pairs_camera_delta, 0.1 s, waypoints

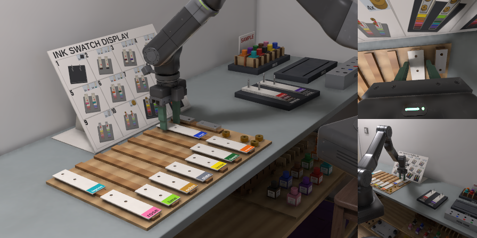R -26 10 1415, 4 93 37, 63 -31 71, 47. Base. Camera 566, -4 -93 -37

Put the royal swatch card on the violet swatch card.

position x=+0 y=+2 z=+1 rotation rx=+0.1 ry=+0.0 rz=+0.2 grip=-40 | base forward=+0 left=-1 turn_left=+0.0
